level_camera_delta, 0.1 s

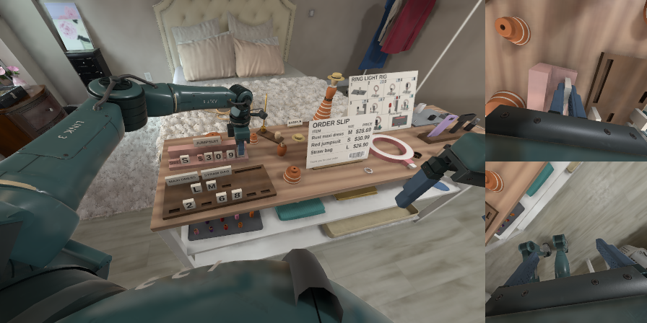R 323 241 142, 0 100 0, 96 0 -29, 110. L -7 426 502, 0 100 1, 17 1 -99, 10. Base. Head 17 44. Camera 1144, 0 70 72, 100 0 0

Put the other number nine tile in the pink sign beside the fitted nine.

R500500500 L500508500500500500490 B500500500
